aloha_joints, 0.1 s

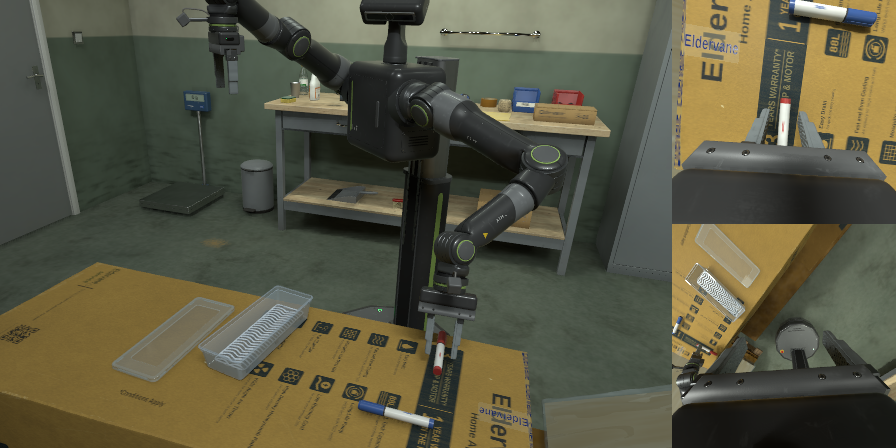R joints 119 -10 7 28 -115 36, 593 107 1242, 0 0 -100, 0 -100 0, 110. L joints -26 74 92 55 -50 53, 329 670 779, 26 27 -93, 74 -67 1, 40. Torso joints 688. Camera 891 1292 1388, -42 -82 -39, -90 44 2
[-0.447, 1.285, 1.602, 0.961, -0.879, 0.928, 0.36, 2.077, -0.171, 0.124, 0.482, -2.013, 0.625, 1.00, 0.688]

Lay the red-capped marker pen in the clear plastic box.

[-0.418, 1.244, 1.574, 0.941, -0.892, 0.895, 0.36, 2.077, -0.172, 0.123, 0.482, -2.013, 0.625, 1.00, 0.688]
